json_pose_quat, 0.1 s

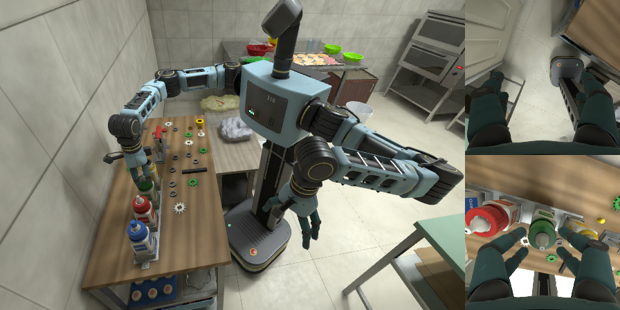R 573 -145 1035, 0 0 -100, -23 -97 0, 47, tips 19 -32 131, 19 32 131, -19 31 131, -19 -32 131. L 362 341 1140, 0 0 -100, 0 -100 0, 112, tips 19 66 131, 19 -66 131, -19 -66 131, -19 66 131. Base. Camera 685 458 1628, -51 -55 -66, -76 65 5
{"right": {"position": [0.573, -0.145, 1.035], "rotation": [0.001, -0.993, 0.117, -0.001], "gripper": 0.047, "thumb": [0.019, -0.032, 0.131], "index": [0.019, 0.032, 0.131], "middle": [-0.019, 0.031, 0.131], "ring": [-0.019, -0.032, 0.131]}, "left": {"position": [0.362, 0.341, 1.140], "rotation": [0.000, 1.000, 0.000, -0.001], "gripper": 0.112, "thumb": [0.019, 0.066, 0.131], "index": [0.019, -0.066, 0.131], "middle": [-0.019, -0.066, 0.131], "ring": [-0.019, 0.066, 0.131]}, "base": [0.000, 0.000, 0.000]}

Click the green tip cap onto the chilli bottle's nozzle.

{"right": {"position": [0.572, -0.149, 1.089], "rotation": [0.001, -1.000, 0.021, 0.000], "gripper": 0.048, "middle": [-0.019, 0.032, 0.131]}, "left": {"rotation": [-0.001, 1.000, 0.000, -0.001]}}
